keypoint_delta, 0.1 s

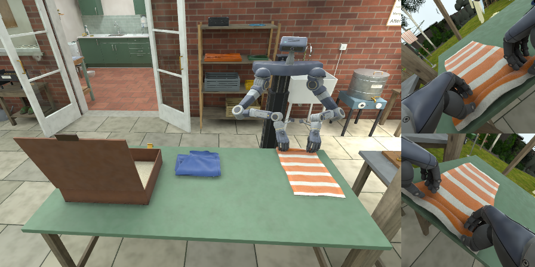R 590 922 1291, 16 98 7, 10 6 -99, 15, tips 15 32 124, 21 62 125, 4 62 125, -12 62 122, -28 65 110. L 745 917 1260, -16 98 -11, 21 14 97, 17, tips 15 -29 124, 21 -61 125, 4 -61 125, -13 -62 121, -28 -63 109. Base. Camera 1744, -1 52 85, 100 2 0

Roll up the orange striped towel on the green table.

R500501500500499504501500495t500500500i500500501m500501501r500499500l500500500 L501501515497498468499492478t500497499i500501499m500501500r500503500l500503500 B500500500
